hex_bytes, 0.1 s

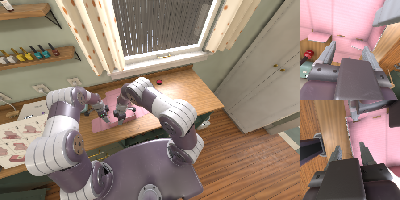R -230 733 340, -30 94 -13, -38 1 93, 53. L -335 739 372, 0 100 0, 40 0 -92, 78. Base. Camera 813, 0 81 58, 100 0 0

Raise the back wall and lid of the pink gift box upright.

7C38018A3800800800BCF8008008008008008002BE800800800
